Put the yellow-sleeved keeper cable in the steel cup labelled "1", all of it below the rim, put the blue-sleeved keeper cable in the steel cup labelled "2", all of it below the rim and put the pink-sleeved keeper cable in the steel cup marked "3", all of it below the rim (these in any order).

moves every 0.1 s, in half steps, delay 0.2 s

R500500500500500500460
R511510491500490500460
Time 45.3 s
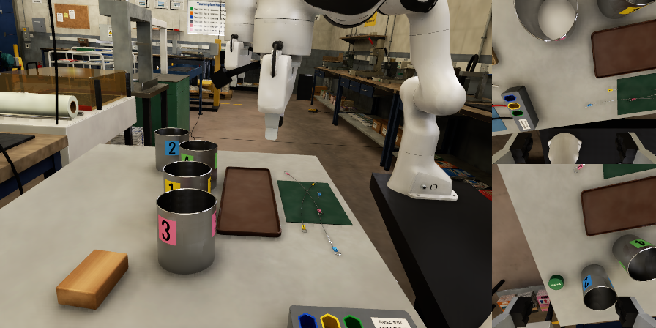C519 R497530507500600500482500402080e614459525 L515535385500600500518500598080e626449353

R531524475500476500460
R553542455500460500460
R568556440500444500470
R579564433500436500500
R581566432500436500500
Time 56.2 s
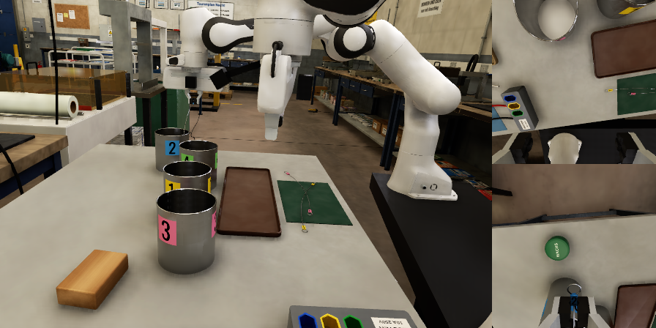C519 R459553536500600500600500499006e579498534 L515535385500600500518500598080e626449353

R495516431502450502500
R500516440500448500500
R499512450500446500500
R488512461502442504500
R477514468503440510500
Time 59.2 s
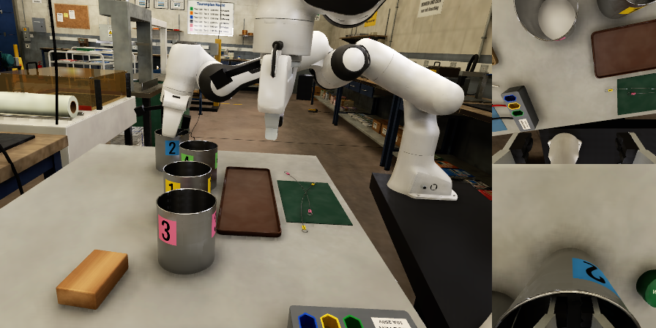C519 R446574497480598500485497599012e574515522 L515535385500600500518500598080e626449353

hold
hold
R500498500
R500480496498500500500
R501456494
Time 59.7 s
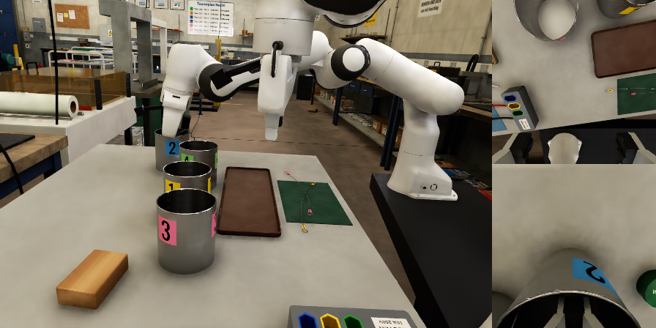C519 R446574497480598500485497599000e574515522 L515535385500600500518500598080e626449353

R501436494498498502500
R505432494496500500500
R514428499496506496500
R526430503497512490500
R534446505497516486500
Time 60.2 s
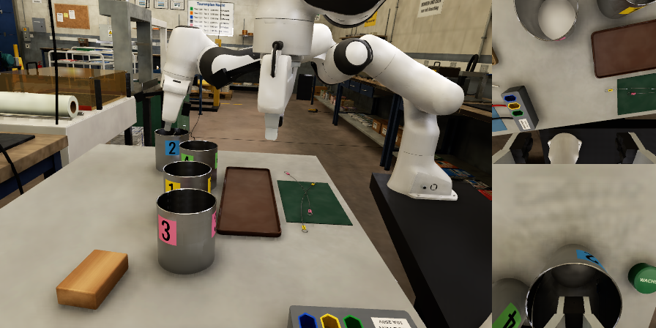C519 R447560496480598497486500599000e575508522 L515535385500600500518500598080e626449353

R534470505499518486500
R522490504501512490500
hold
hold
hold
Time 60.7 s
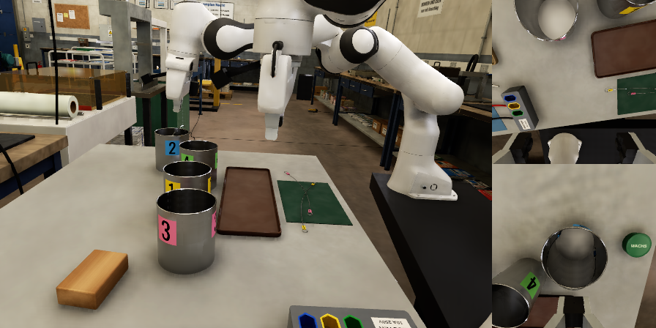C519 R454550496488599498498502600000e577502523 L515535385500600500518500598080e626449353

hold
hold
R502500500
hold
hold
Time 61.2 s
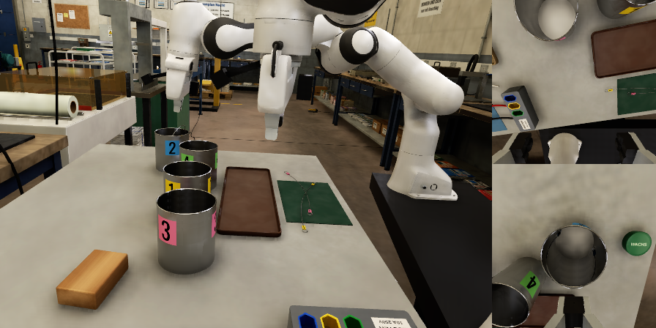C519 R454550497489599498498501600000e577502523 L515535385500600500518500598080e626449353

R499512490496520500500
R500526480494540499500
R501536474494546499500
R502534476496542498500
R510530483499526494500
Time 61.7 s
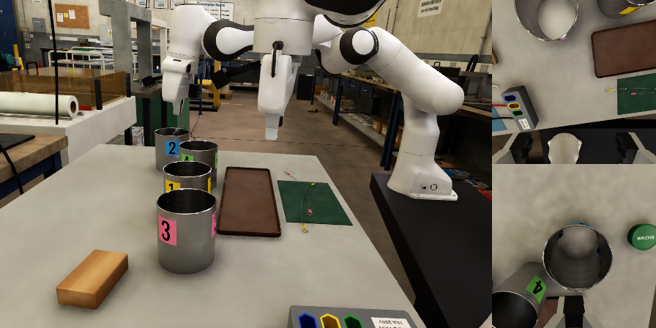C519 R454554494489599498518504598000e577503521 L515535385500600500518500598080e626449353

R517530490501508492500
R516526504503500492500
R511526513503500494500
R506528517501500494500
R502524516
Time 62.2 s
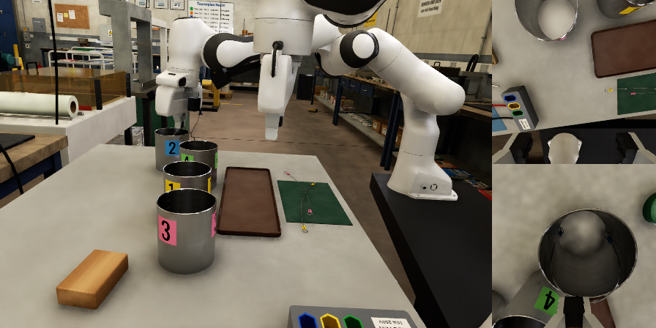C519 R457562491495600499534503594000e577504520 L515535385500600500518500598080e626449353

R501526508500500498500
R500530502500500498500
R494532499500500500500
R492532501500500502500
R491526505
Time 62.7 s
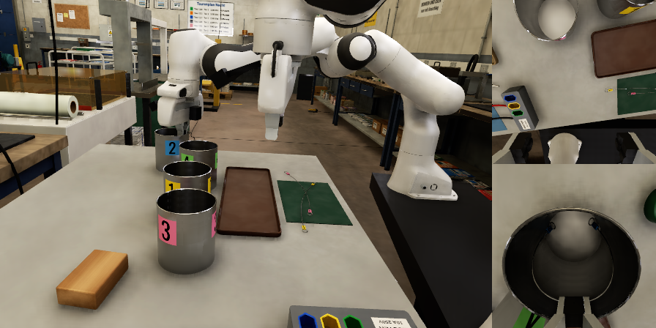C519 R458569494497600499534502594000e576507521 L515535385500600500518500598080e626449353

R491520509500500502500
R498506502
R505488492
R507478489500500500500
R507478495500500498500
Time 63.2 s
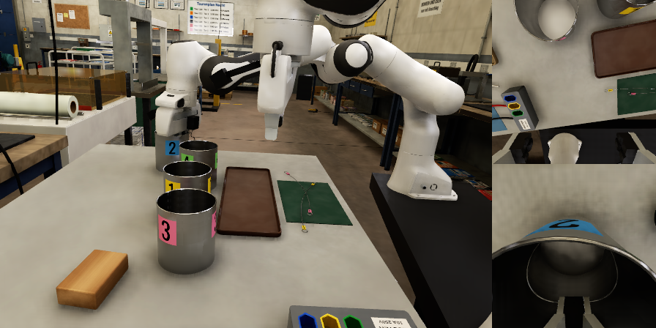C519 R456574495496600499534502594000e575509521 L515535385500600500518500598080e626449353

R500480500500500500500
R492476501500498504500
R487466505499500506500
R487452507499500508500
R496432504
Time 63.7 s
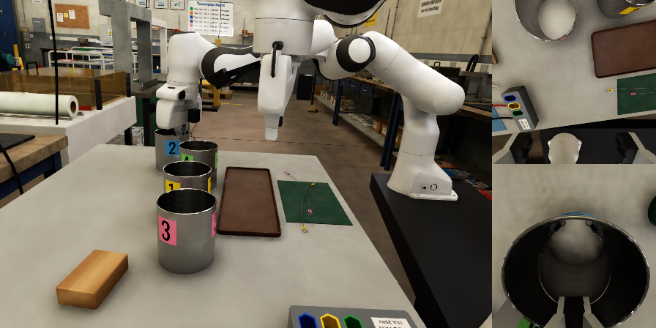C519 R456569494495600499534502594000e576507521 L515535385500600500518500598080e626449353

R504420498498500502500
R507428495498500502500
R506450499
R504478500
R502494500
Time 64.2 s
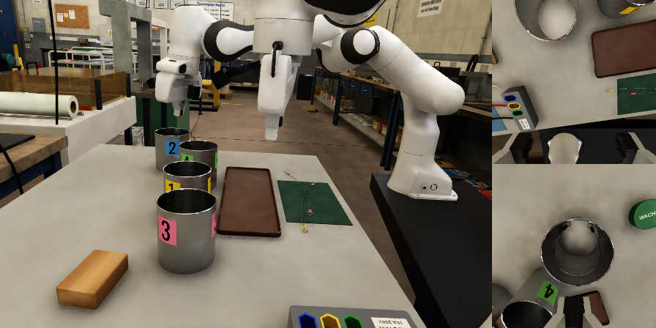C519 R456550494491600498533505594000e578501521 L515535385500600500518500598080e626449353

R500500500
hold
hold
R515478508502500496540 L511518513500520500460
R535454515503500492540 L523540528500542500460
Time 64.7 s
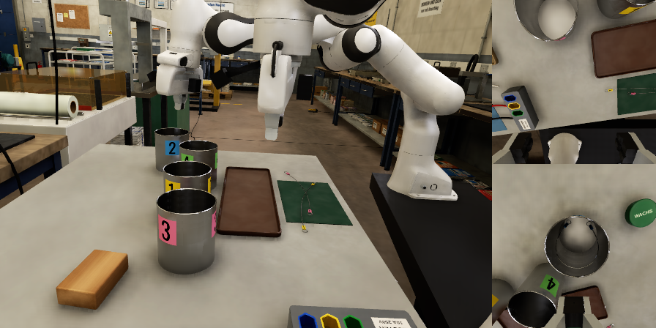C519 R456548494491600498533505594000e578501521 L515535385500600500518500598080e626449353

R554430525503502490540 L536560542500558500460
R567430533501502486540 L540570546500568500460
R579436538501500490540 L543580550500572500470
R588448543500500496540 L543582550500572500500
R592466543500500498528 L545586551500572500500
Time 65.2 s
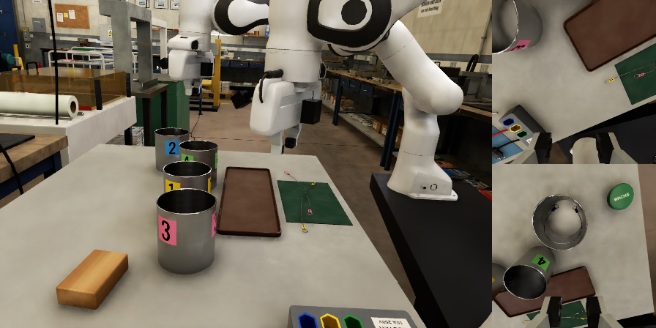C519 R467535499498600500534501594034e585487525 L522547393501600500557500582040e624449353

R586482541 L541590550502572500500
R567494533 L539590548502568500500
R546496523 L538584544502562502500
R523500510 L529568533502548502500
R506500505500500500500 L520548522502532500500
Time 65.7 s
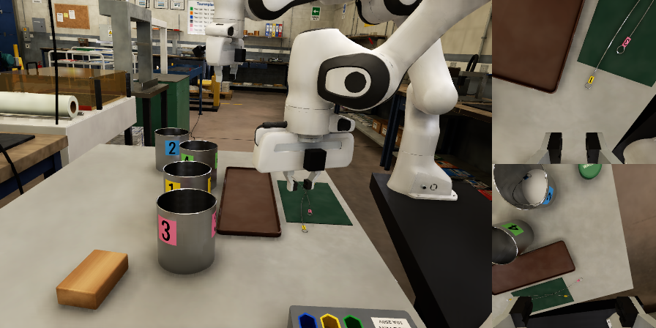C519 R490527509500600500534500594080e607463531 L534571407501600499596499527023e614450358

L507522511502514500500
L504506504500504500500
hold
R500500498
L500504500502500500496
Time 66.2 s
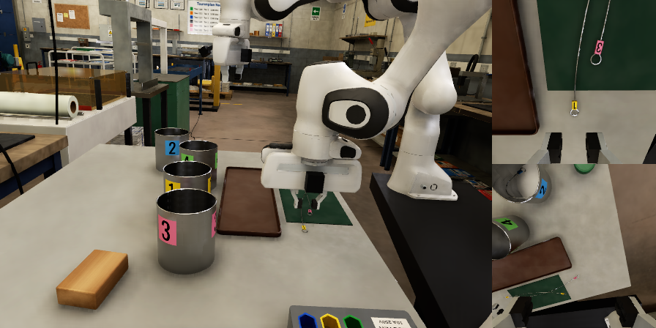C519 R492527511500600500534500594080e610462531 L538582412500600500600500500023e607451363

L500520502
L502536504500502500500
L499540506500504500500
L500534504
L500528502500502500500
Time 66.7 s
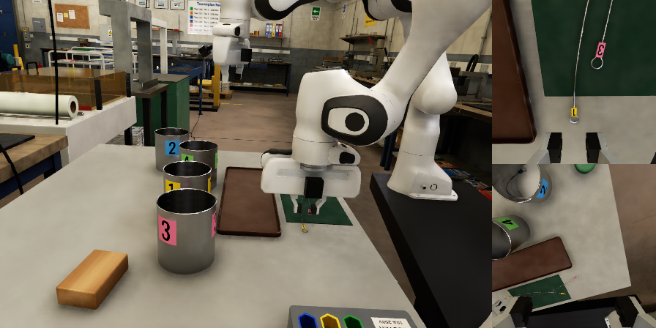C519 R492527511500600500534500594080e610462531 L538586413500600500600500499023e604452365

L502524500
L500516500
L500510500
L500506500
L500508500
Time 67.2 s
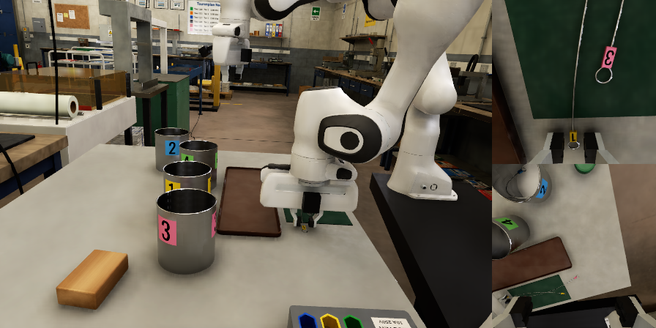C519 R492527511500600500534500594080e610462531 L539593413500600500600500497019e597455369

L500506500
L500506500
L500508500
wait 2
L500504500
L500500500500500500482
hold
L500498500
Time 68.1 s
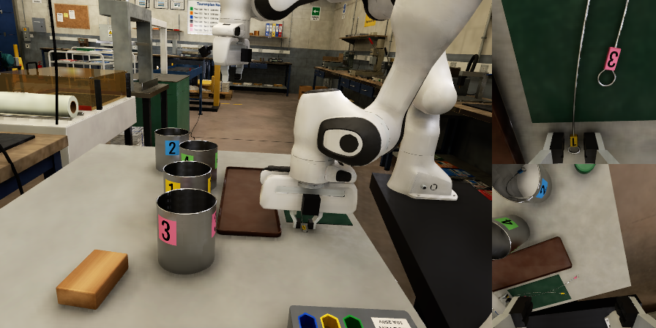C519 R492527511500600500534500594080e610462531 L539594413500600500600500497019e596455369

hold
hold
hold
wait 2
L498494500
L498486500
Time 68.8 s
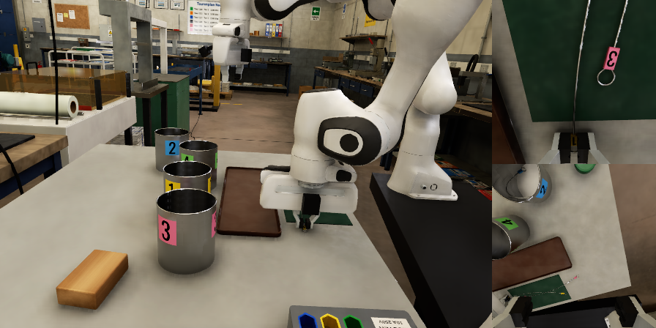C519 R492527511500600500534500594080e610462531 L539594413500600500600500497006e596455369

L496474502
L494462501
L490444503
L488428503
L482412500
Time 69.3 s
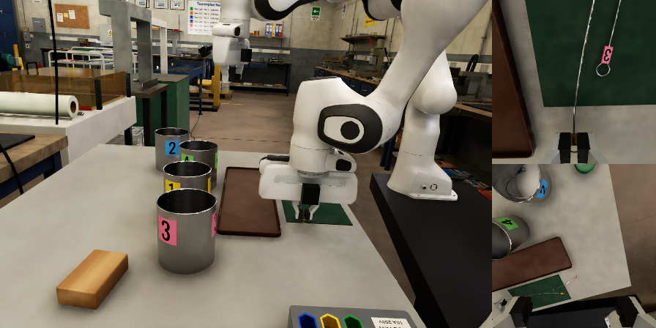C519 R492527511500600500534500594080e610462531 L537587413500600500600500497006e601453367

L478400498
L473390493
L467384489
L460382482
L454386477
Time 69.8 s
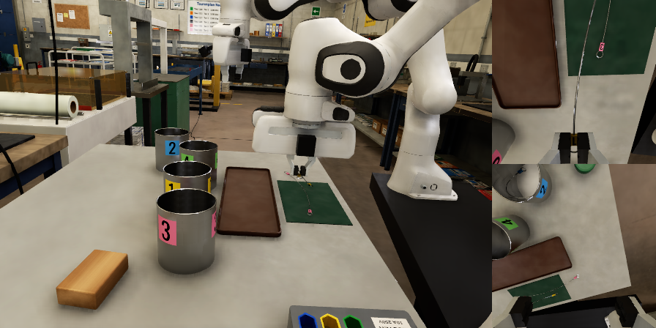C519 R492527511500600500534500594080e610462531 L532560413500600500600500497006e616450358

L447392471
L439398462
L432408455
L424418452
L419432450
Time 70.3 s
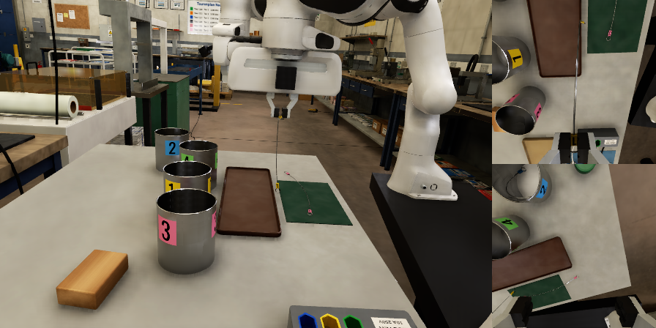C519 R493527511500600500534500594080e610462531 L516528404500600501600500497006e621449353

L413444445
L411456445
L407468445
L409480447
L412488451
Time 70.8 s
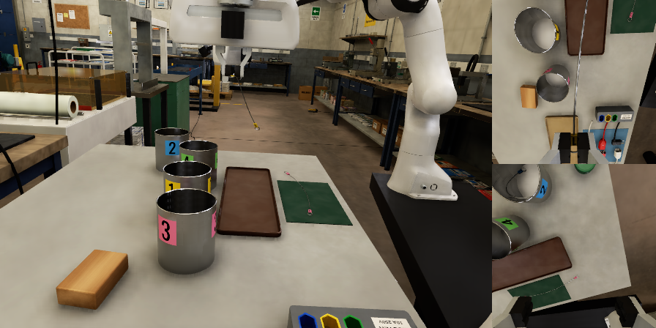C519 R493527511500600500534500594080e610461531 L492513389500600500600500497006e607451356

L420494458
L429498463
L443500468
L454502475
L468502483
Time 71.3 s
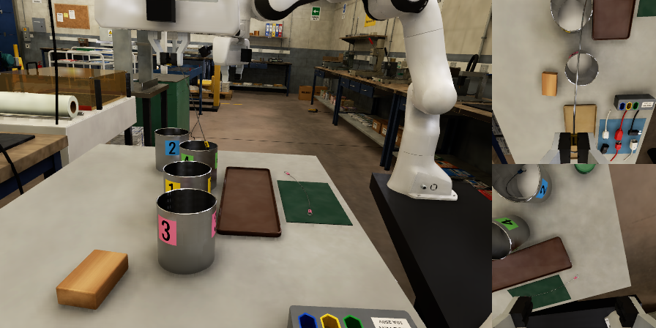C519 R492527511500600500534500594080e610461531 L471511378501600500600499497006e590456359

L477502490
L487500493
hold
L498502498
hold
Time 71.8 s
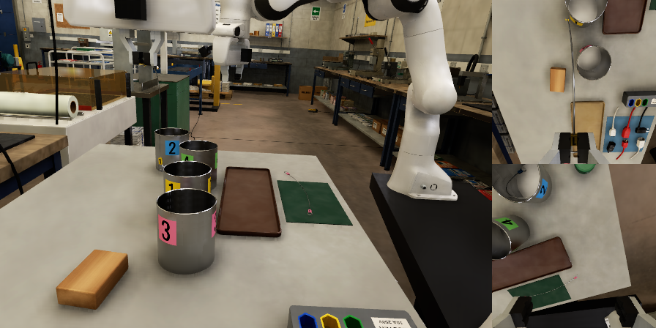C519 R492527511500600500534500594080e610462531 L465511375500600500600500497006e585458360

hold
hold
hold
hold
hold
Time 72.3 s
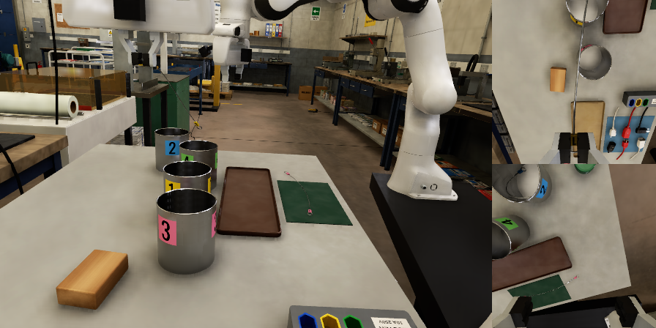C519 R492527511500600500534500594080e610462531 L465511375500600500600500497006e584458360

hold
hold
hold
hold
hold
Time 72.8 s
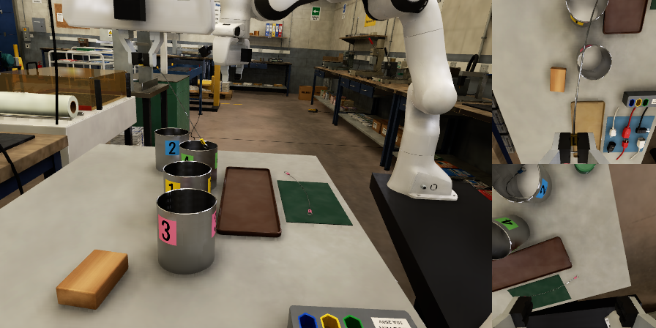C519 R492527511500600500534500594080e610462531 L465511375500600500600500497006e584458360

hold
hold
hold
hold
hold
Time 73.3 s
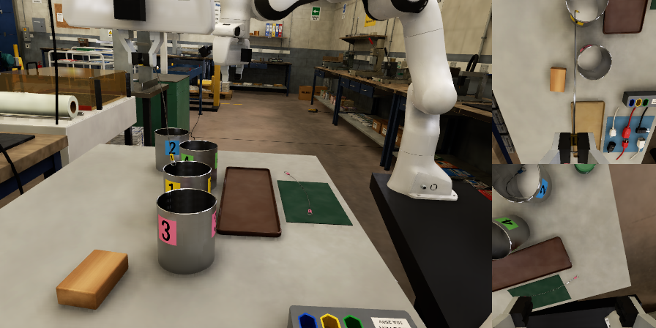C519 R492527511500600500534500594080e610462531 L465511375500600500600500497006e585458360

hold
hold
hold
hold
hold
